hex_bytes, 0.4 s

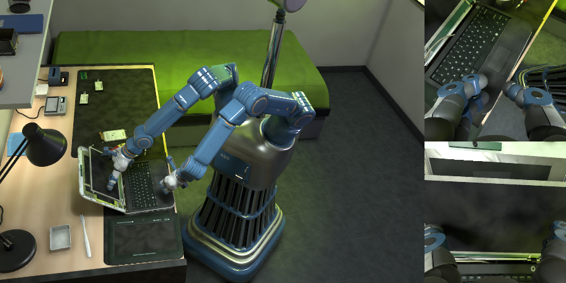R -299 1229 1156, -63 77 -13, -23 -2 97, 115, tips 0 -84 107, 15 83 109, -15 83 109. L -52 1233 1117, -39 83 40, 69 -2 72, 20, tips 0 22 116, 15 -20 117, -16 -21 118. Camera 1324, 6 67 74, 100 -9 0

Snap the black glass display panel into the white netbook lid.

80080080080080080000080080080080080080080080080071F7FA9667ED7D8862D31800800800800800800800800800
